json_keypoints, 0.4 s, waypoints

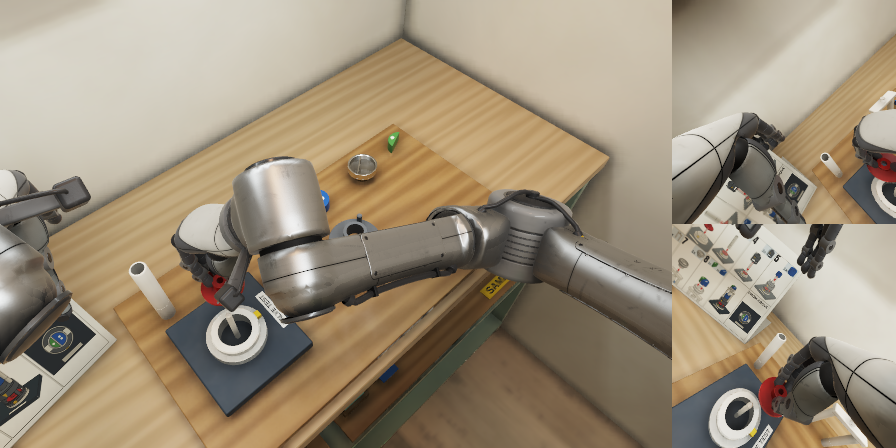R 607 104 953, 1 0 -100, 87 50 1, 13, tips 16 36 134, 25 65 136, 7 64 135, -11 45 61. L 629 244 1090, 0 0 -100, -100 0 0, 104, tips 9 10 133, 25 -112 135, 6 -113 135, -11 -113 131. Base. Camera 257 125 1491, 52 -29 -80, -52 -86 -2
{"right": {"points": [605.0, 103.3, 1073.4, 592.5, 95.5, 953.2, 620.9, 111.8, 953.7], "thumb": [16.1, 35.6, 134.1], "index": [25.4, 65.3, 135.6], "middle": [7.1, 63.8, 134.9], "ring": [-10.5, 44.9, 61.0]}, "left": {"points": [629.4, 244.5, 1210.4, 567.2, 244.4, 1090.5, 690.9, 244.4, 1090.2], "thumb": [8.8, 9.9, 133.1], "index": [24.9, -112.5, 134.8], "middle": [6.5, -112.6, 135.3], "ring": [-11.4, -113.3, 131.3]}, "base": [0.0, 0.0, 0.000]}

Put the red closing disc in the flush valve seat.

{"right": {"points": [572.1, 115.8, 1068.2, 563.7, 110.2, 948.2, 581.4, 120.5, 948.2], "thumb": [17.1, 55.7, 127.1], "index": [23.4, 53.5, 131.7], "middle": [6.6, 55.1, 131.2], "ring": [-11.5, 46.6, 60.4]}, "left": {"points": [629.5, 244.2, 1210.3, 567.3, 244.2, 1090.5, 691.0, 244.2, 1090.2]}, "base": [0.2, 0.0, 0.000]}
